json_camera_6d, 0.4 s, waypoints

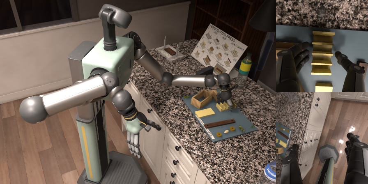R 37 201 1095, 42 74 53, -66 65 -39, 126, tips 0 -75 145, 23 74 147, 0 74 147, -23 74 147. L 581 80 1728, 29 68 67, 31 60 -74, 71, tips 0 45 145, 23 -42 146, 0 -43 146, -23 -43 146. Base. Camera 1187, 1 -77 -63
{"right": {"position": [0.037, 0.201, 1.095], "rotation": [0.628, 0.182, -0.757, -0.656, 0.648, -0.388], "gripper": 0.126, "thumb": [0.000, -0.075, 0.145], "index": [0.023, 0.074, 0.147], "middle": [0.000, 0.074, 0.147], "ring": [-0.023, 0.074, 0.147]}, "left": {"position": [0.581, 0.080, 1.728], "rotation": [0.905, -0.424, 0.032, 0.308, 0.601, -0.738], "gripper": 0.071, "thumb": [0.000, 0.045, 0.145], "index": [0.023, -0.042, 0.146], "middle": [0.000, -0.043, 0.146], "ring": [-0.023, -0.043, 0.146]}, "base": [0.000, 0.000, 0.000]}

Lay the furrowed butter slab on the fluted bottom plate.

{"right": {"position": [0.038, 0.201, 1.095], "rotation": [0.628, 0.181, -0.757, -0.656, 0.647, -0.389], "gripper": 0.126, "thumb": [0.000, -0.075, 0.145], "index": [0.023, 0.074, 0.147], "middle": [0.000, 0.074, 0.147], "ring": [-0.023, 0.074, 0.147]}, "left": {"position": [0.581, 0.081, 1.729], "rotation": [0.904, -0.425, 0.032, 0.308, 0.599, -0.739], "gripper": 0.065, "thumb": [0.000, 0.042, 0.145], "index": [0.023, -0.039, 0.146], "middle": [0.000, -0.039, 0.146], "ring": [-0.023, -0.040, 0.146]}, "base": [0.000, 0.000, 0.001]}
